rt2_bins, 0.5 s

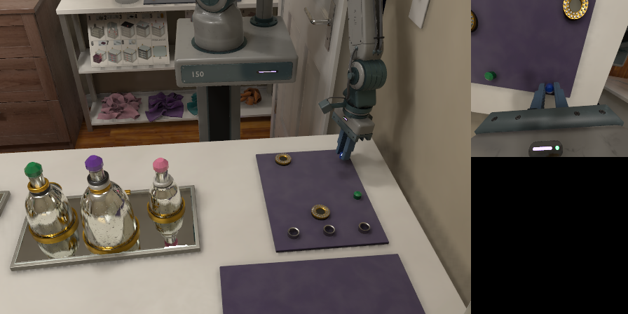R 422 302 42, 3 -10 -99, -96 -27 0, 17. Base. Camera 1304 -46 769, -77 6 -63, 7 100 0

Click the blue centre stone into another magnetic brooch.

0 204 82 135 128 128 120 255 128 128 128
